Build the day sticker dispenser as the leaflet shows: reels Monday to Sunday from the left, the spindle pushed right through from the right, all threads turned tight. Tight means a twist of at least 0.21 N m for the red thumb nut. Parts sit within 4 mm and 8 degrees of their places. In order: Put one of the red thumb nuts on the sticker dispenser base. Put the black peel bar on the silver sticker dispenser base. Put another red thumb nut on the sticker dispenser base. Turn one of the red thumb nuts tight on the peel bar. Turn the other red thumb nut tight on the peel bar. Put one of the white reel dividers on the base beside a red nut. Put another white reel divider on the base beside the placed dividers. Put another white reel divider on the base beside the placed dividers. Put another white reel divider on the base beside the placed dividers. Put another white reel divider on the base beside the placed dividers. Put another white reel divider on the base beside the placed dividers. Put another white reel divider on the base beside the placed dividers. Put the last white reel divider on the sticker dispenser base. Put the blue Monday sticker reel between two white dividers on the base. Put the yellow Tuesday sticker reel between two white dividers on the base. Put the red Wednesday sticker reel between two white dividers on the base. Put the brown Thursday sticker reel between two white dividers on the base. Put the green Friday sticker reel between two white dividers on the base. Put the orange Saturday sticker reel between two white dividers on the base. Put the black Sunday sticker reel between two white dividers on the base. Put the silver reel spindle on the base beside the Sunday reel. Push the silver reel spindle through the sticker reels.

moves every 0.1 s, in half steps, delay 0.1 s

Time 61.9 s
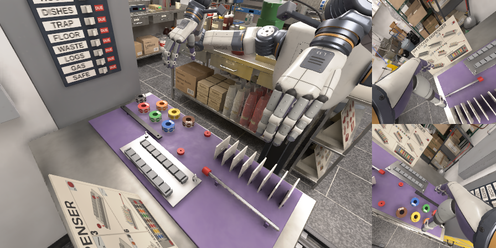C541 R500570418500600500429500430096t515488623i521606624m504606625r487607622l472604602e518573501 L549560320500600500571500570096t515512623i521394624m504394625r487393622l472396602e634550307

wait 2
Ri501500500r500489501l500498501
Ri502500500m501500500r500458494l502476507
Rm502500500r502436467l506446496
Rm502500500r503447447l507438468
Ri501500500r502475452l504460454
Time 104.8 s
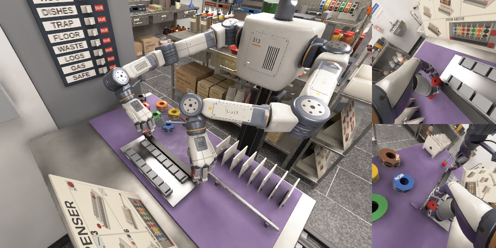C541 R465631386500600500580500439023t515527625i524565626m506565627r490540566l478539560e481583469 L514631336500600500470500595024t515474625i524435627m507435626r490460566l478461559e589582350

R498502502500550500500t502516495i499492498m500493496r500500497l501500497e483508562 L500502502500550500500t501482495i498507497m499507497r500500497l501500497
R498502502500576500500t503521493i498489496m499490495 L500500502500574500500t501477492i498510496m499509496
R500500502500594500500r500500497 L500500500502594500500t501478493i498511496r500500497e579488453
R500500502498600500500i498488497m499489496r500500497l501501498 L502500500502600500500i498512496m500509496r500500497l500500498
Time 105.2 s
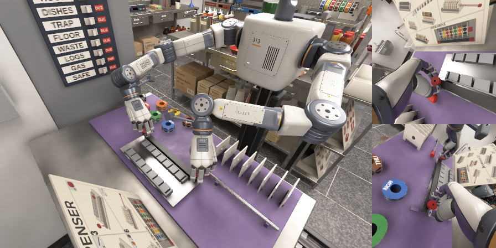C541 R465631386500600501544501410021t514529624i524565625m506565625r490540563l479539557e478584483 L514631336500600500516500599021t516471624i524435625m505436625r490460563l479461557e599581343

R500500500498598500500l501501498 L502498500500596502500l501500498
R500500500498594500500r500500497l501501498e495498542 L500498500500592502500r500500497l501499498e574490470
R498500502500590500500r500500497l500500498 L500498500500590502500t500480494m500509497r500500497l500499498
R498500502500590500500 L500498500502590502500
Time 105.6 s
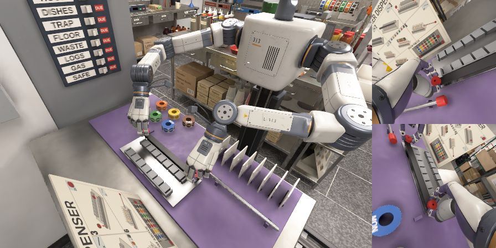C541 R465631386500600500481500402021t515529624i524565626m506565625r490540560l479540554e477583492 L514631336500600500572500569021t516471624i524435625m506436625r490460560l479460554e614579337

R498500502500590500500i498488496r500501497l500500498 L500500500502590502500r500499497l500500498e542478484
R500500502500588502500 L500500500502588500500
R500500502500586502500 L500498500500584502500l500499498
R498500500500586500500i498487496r500501498l500501499 L500498500500584502500
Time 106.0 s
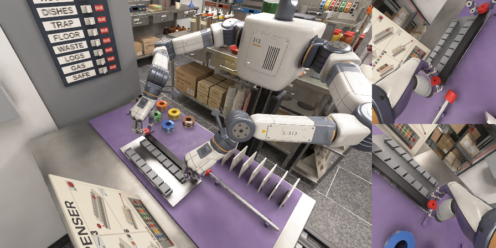C541 R465631386500600500429500430021t515529624i524565626m506565625r490541557l479540552e478585488 L514631336500600500599500516021t515471624i524435625m506436625r491459557l479460552e620576335

R498500502500586500500 L500498500502584502500r499499499
R498500502502584500500t501513497i499490498m500493498l500501499e516506432 L500498500502584500500
R500500502502588500500m500494498r499501499l500501499 L498498500502588500500
R498500502502596500500 L498498500500596500500t499480493r500498499
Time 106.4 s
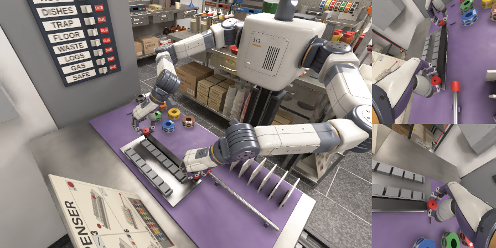C541 R465631386500600500403500474021t516528624i524565626m506564625r490542556l478541551e480587478 L514631336500600500594500466021t515471624i524435625m506435625r490459556l478459551e617578336

R500500502500590502500i498491497m500495498 L500498502500592502500
R500500502502556502500 L500498502500558502500
hold
Rt502516496r500501500 L498498502500504500500
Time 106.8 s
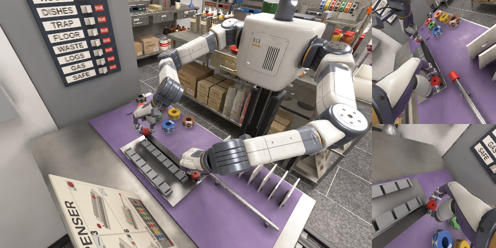C541 R465631386500600500403500524021t515527625i524564626m506564625r490542556l478542551e486589463 L514631336500600501566501425021t514471624i524435625m506436625r490457556l478459551e604581341

R500500502500500500500t502518495i498491497m500494498
R500500502t502520494i498490497m500493497
Rt501519494 Lt501481494i499510497m500508497
R500500502500496500500t500508498i499495499m500497499 L500498502500496500500t500491498i500505499m500504499
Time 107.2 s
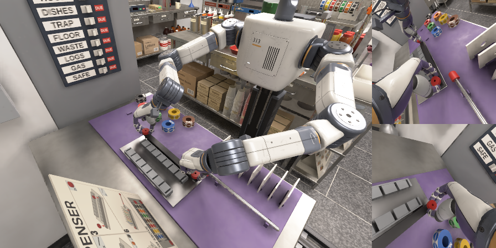C541 R465631386500600500403500524021t516528624i524564626m506563625r490543556l478542551e486589463 L514631336500600501566501425021t514471624i524435625m506436625r490457556l478459551e604581341

R500500502500492500500t500499500i500501500m500501500 L500498500500492500500t500501500i500499500m500499500
R500500502500476500500t500497500i500503500m500503500e488492523 L500498500500478498500t500503500i499497500m500497500
R500500502500454498500t500495500i500505500m500505500 L498498500500458498500t500504500i499495500m500496500
R498498502500434498500t499495500i500505500m500506500r500499502l500499501 L500500502500436500500t500504500m500496500
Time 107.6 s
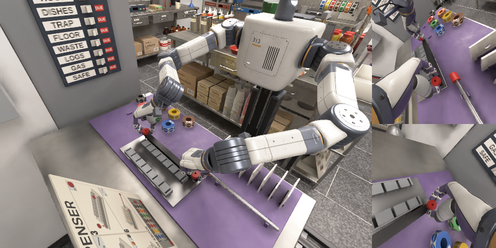C541 R465631386500600500400500509027t516525625i524567626m506566625r490543556l478542551e484588467 L513631336500600501577500436028t514475624i523432625m506433626r490457556l478459551e608581340

R500500500500420500500t499497500m500504500r500498506l501498505 L502502502500420500500
R502500500500414500500t499500500i500501500r500499504l500498504e475488574 L502500500500414500500
R502500500500412500500r500498506l501498504 L500498500500414500500t501500500m500499500r500502504l500500503
R498498500498414498500r500499505l500499504 L498500500500414500500r500501504l500501503
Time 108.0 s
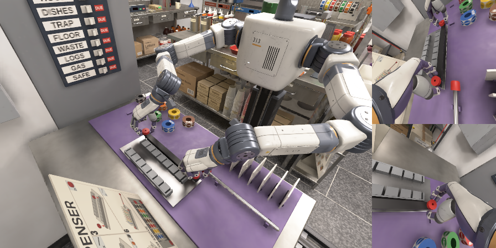C541 R465631386499600501411500454033t515523625i524571626m506570625r490541561l478540555e479586481 L514631336500600500599500487033t514477625i523430626m506430626r490458556l478459551e619578336

R500500500498414498500l501499504 L498502502500414500500r500502507l501502506
R500500500498410498500l500500503e487476551 L500500500500410500500
R500500500500406498500r500500501 L500500500500404500500r500500504l500500503e477512508
R498496500498404498500r500500501 L498498500498402500500r500500502l500500502
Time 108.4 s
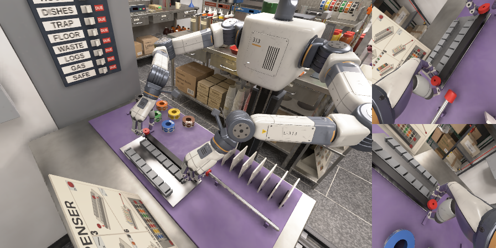C541 R465631387500600501454501411032t515523625i524570626m506570625r490540565l478539559e477583491 L514631336500600501589500546033t515477624i523430626m506430626r490459563l479460557e618577336

R500498498498406498500 L498500500498406500500r500500502l500500502
R498500498498410498500 L498500498498408500500e437508522
R500500498498410498500 L500502498500408498500r500500502
R500498498500408500500l501500500 L500502498500406498500
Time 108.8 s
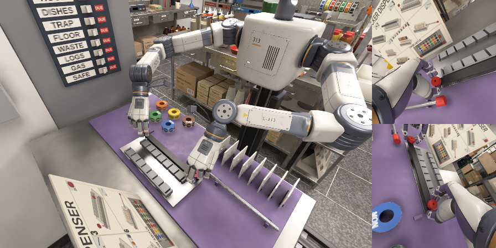C541 R465631387500600501516501401032t515523625i524570626m506570625r490540566l478539559e477583489 L514631336499600500544500590033t515477624i523430626m506430626r490459565l479460559e607580340

R500500498500402500500 L500500500502402498500e416506542
R500500498500390500500 L500500502502392498500
R500500500498400498500 L502500502500400498500
R502498500498440498500 L503502504499438496500
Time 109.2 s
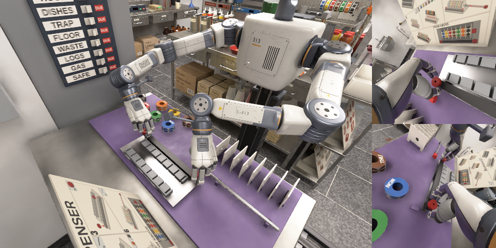C541 R465631386500600500575500434032t515523625i524570626m506570625r490540566l479539559e480583472 L513630336498600500477500597033t515477624i523430626m506430626r490459566l479460559e591582349

R502498500500478500500 L502502502
R500498502502496502500
hold
hold
